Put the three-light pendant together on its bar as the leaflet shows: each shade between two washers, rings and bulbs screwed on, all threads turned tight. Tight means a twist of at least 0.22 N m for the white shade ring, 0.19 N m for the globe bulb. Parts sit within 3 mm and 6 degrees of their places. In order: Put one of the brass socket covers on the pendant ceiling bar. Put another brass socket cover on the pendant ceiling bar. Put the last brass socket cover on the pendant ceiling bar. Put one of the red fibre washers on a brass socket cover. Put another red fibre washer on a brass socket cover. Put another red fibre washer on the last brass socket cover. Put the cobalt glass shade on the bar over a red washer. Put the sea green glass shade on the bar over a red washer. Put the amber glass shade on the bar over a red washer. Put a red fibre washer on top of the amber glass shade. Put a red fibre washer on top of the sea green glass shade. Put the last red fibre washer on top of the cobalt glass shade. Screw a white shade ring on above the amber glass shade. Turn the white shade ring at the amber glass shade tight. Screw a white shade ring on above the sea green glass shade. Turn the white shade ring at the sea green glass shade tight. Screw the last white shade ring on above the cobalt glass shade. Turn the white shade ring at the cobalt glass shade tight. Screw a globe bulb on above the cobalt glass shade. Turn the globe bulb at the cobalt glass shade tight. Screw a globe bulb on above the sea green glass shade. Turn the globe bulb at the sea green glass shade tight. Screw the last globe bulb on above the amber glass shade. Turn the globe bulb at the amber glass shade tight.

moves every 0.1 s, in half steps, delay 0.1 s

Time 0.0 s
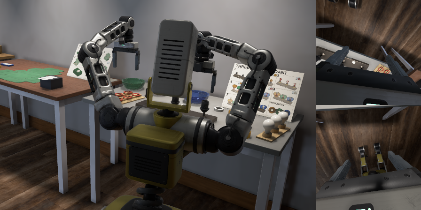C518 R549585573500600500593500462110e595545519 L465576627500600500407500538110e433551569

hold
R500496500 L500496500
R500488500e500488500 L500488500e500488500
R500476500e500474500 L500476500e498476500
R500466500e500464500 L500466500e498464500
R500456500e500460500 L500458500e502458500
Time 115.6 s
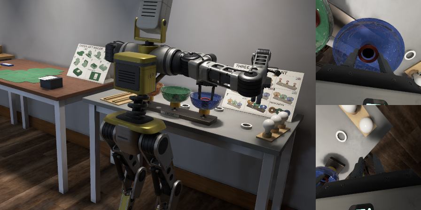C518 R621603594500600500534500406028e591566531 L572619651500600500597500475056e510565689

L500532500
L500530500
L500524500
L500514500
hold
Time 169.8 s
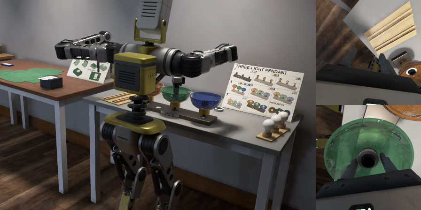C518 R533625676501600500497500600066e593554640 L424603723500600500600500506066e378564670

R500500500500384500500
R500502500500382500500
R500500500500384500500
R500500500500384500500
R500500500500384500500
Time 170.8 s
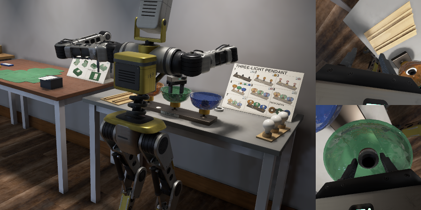C518 R533625676500600500424500435066e593555640 L424603723500600500600500506066e378563670

R500500500500384500500
R500500500500384500500
R502500500500384500500
R500500500500382500500
R500500500500382500500
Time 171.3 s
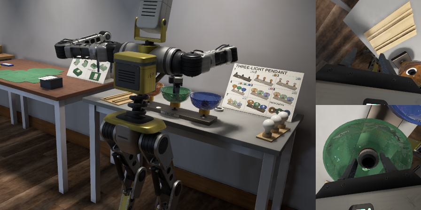C518 R533625676500600500512500401066e593555640 L424603723500600500600500506066e378563670

R500500500500384500500
R500500500500384500500
R500500500500384500500e496492501
R500500500500384500500 Le500504500
R500498500500382500500
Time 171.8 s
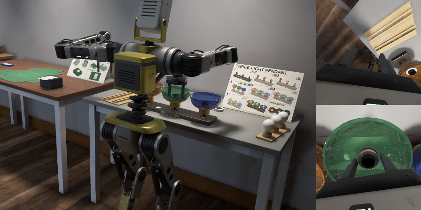C518 R533626676500600500597500475066e593555640 L424603723500600500600500506066e378564670

R500500500500390500484
R500502500500432498500
R502500500500476498500
hold
R502500500500500498495
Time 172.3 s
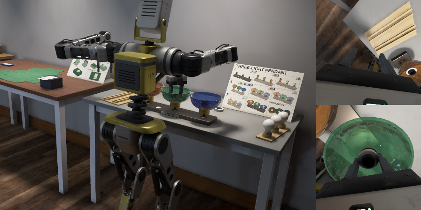C518 R533625676500600500588500547055e593554640 L424603723500600500600500506066e378564670

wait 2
R502500500500548498500
R502500500500596498500
R502500500500614498500
R502500500500614498500
R502500500500614500500
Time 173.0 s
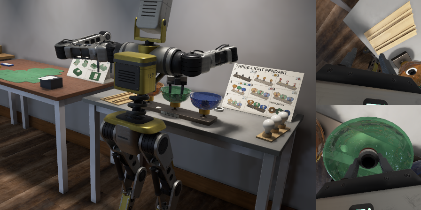C518 R533625676500600500600500493055e593555640 L424603723500600500600500506066e378564670

R500500500500614500500
R500500500500614500500e500494500
R500500500500614500500
R500500500500614500500
R500500500500614500500
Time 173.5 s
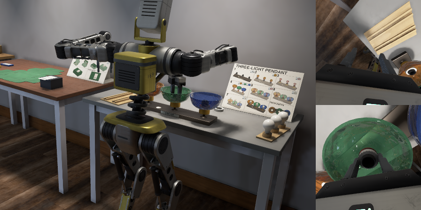C518 R533626676500600500543500410055e593555640 L424603723500600500600500506066e378564670

R500500500500614500500
R500500500500614500500e502496498
R500500500500614500500
R500500500500614500500
R500500500500614500500
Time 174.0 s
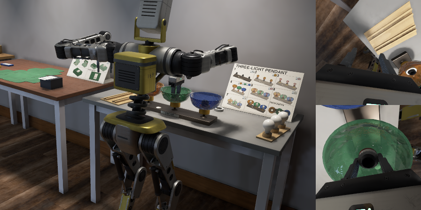C518 R533626676500600500442500419055e593555640 L424603723500600500600500506066e378564670

R500500500500614500500e502494498
R500500500500614500500
R500500500500614500500
R500500500500614500500
R500500500500612500500e502496498
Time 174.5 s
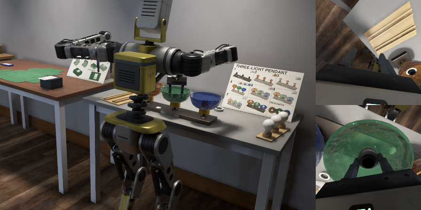C518 R533626676500600500401500512055e593555640 L424603723500600500600500506066e378564670

R500500500500602500500
R500500500500588500500
R500500500500566500500
R500500500500546500500
R500500500500528500500
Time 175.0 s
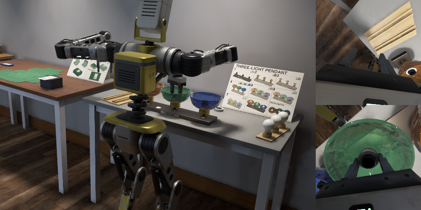C518 R533626676500600500442500582055e593554640 L424603723500600500600500506066e378564670

hold
hold
R502500500500504500511
hold
R500496500
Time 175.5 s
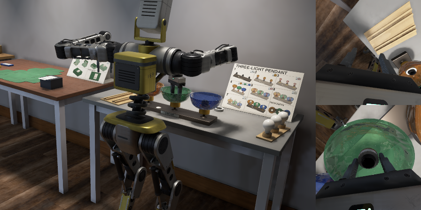C518 R533626676500600500452500588066e593554640 L424603723500600500600500506066e378564670

R500472500
R502446502500494500510
R515428506500458500500
R531424511500420500500
R554440518500402500500
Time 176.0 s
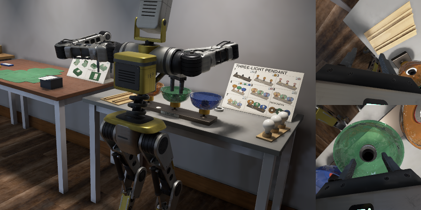C518 R534616677500600500442500581076e594550638 L424603723500600500600500506066e378564670

R573464525500398500500
R586486531500398500500
R594500533500400500500
R600510535500404500500
R602516536500408498500
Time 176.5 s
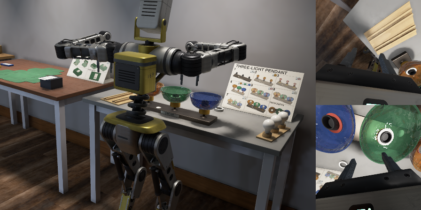C518 R554607683499600500400499503076e602550629 L424603723500600500600500506066e378564670

R604518536500408498500
R602520536500406500500
R598526535500404500500
R594532533502402498500
R587544529502400498500
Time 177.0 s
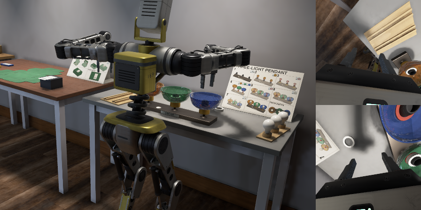C518 R579611692499600499427499432076e605555625 L424603723500600500600500506066e378564670

R577556528500398500500
R561570523500396500500
R546584519502394498500
R528580512502410498500
R513560506502438500500
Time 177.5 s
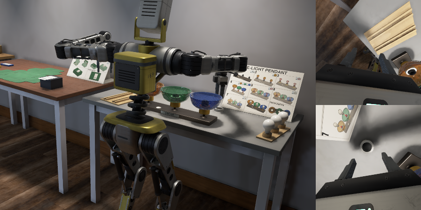C518 R601629699500600500522500402076e603565628 L424603723500600500600500506066e378564670

R504534503502466500500
R500514500500486498500
hold
hold
R498502502
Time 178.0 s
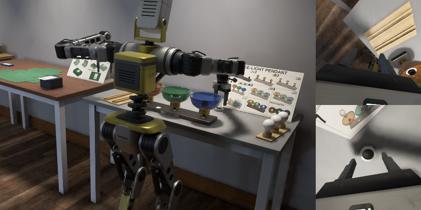C518 R603638700500600500551500414076e602569629 L424603723500600500600500506066e378564670

R498516500
R498530500
R500538500
R500538500
R500532500
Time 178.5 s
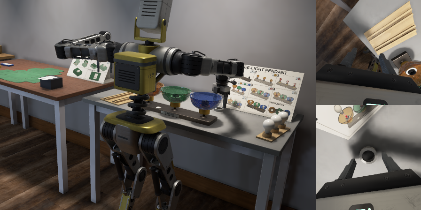C518 R602643700500600500551500414076e601572630 L424603723500600500600500506066e378564670

R500522500
R500512500
hold
hold
R500500500500500500473
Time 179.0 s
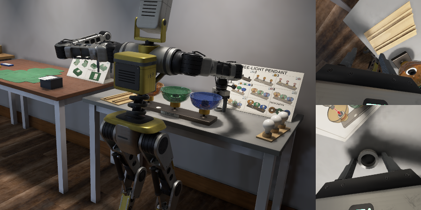C518 R603648700500600500550500414076e600574630 L424603723500600500600500506066e378564670

hold
hold
hold
hold
R500500500500500500493
R500500500500500500504
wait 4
R500474500500494500490
R498446498500488500500
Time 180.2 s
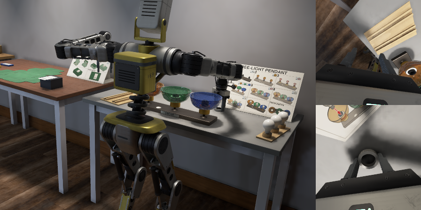C518 R603648700500600500550500414055e600574630 L424603723500600500600500506066e378564670

R495420493500476500500
R490406484500464500500e524446477
R484402473500458502500
R477406462498454502500
R469416449498454500500
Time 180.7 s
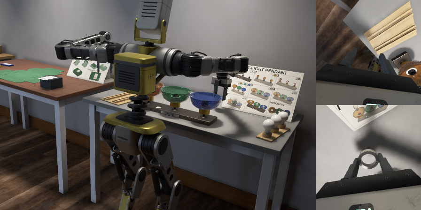C518 R600627697500600501571500429054e605563625 L424603723500600500600500506066e378565670

R461428437500454500500
R454442428500456502500
R451452422498458502500
R448462417498460502500
R446472413498460500500
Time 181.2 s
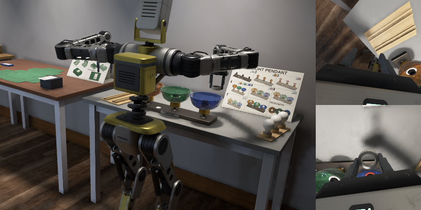C518 R591610682500600501592500461054e612555610 L424603723500600500600500506066e378565670

R446482413498458500500e512486447
R446492413498454502500
R450516418498450502500
R456540429498448502500
R472546455498460502500
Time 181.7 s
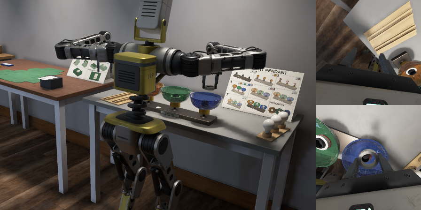C518 R577604659500600501600499501054e615553596 L424603723500600500600500506066e378564670

R487540482500476500500
R497524495500490500500
hold
hold
hold
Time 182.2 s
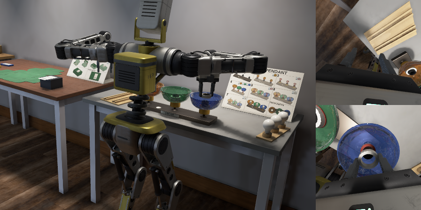C518 R572614651500600500596500526054e616557593 L424603723500600500600500506066e378564670

R500518500500500500504
R498536500
R498540500
R500532502
R500526500
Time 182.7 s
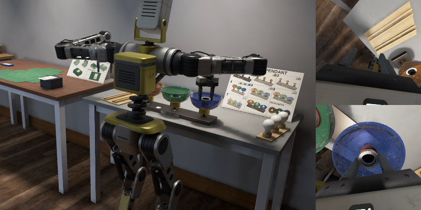C518 R572620651500600500596500526055e616560594 L424603723500600500600500506066e378564670

R500520500
R500510500
hold
hold
R500502500500546500500e500496502
R500502500500592500500
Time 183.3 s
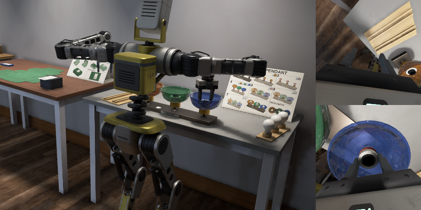C518 R572624651500600500596500526055e616561594 L424603723500600500600500506066e378564670

R502502500500610500500
R502502500500612500500
R502502500500612500500
R502502500500612500500e500500500
R502502500500612500500
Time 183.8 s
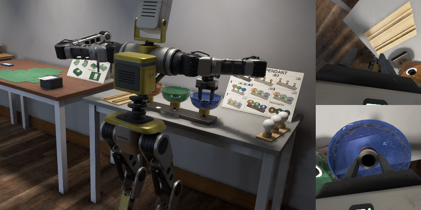C518 R572624651500600500583500445055e616562594 L424603723500600500600500506066e378564670

R502502500500612500500
R502502500500612500500
R502502500500610500500e500498500
R502502500500610500500
R502502500500612500500
